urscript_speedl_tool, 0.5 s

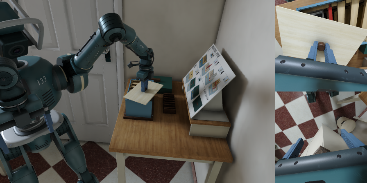R -305 418 394, 0 100 0, 75 0 66, 110. L 47 580 924, 0 100 0, 50 0 87, 21. Base. Camera 762, 1 54 84, 100 -1 0

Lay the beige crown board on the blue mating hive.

speedl(in_tool([0.000, 0.000, 0.000, 0.00, 0.00, 0.00]), a=5) # right
rq_move(0) # right
speedl(in_tool([0.092, 0.101, 0.025, 0.00, 0.00, -0.77]), a=5) # left
rq_move(254) # left
set_base([0.000, 0.000, 0.000])
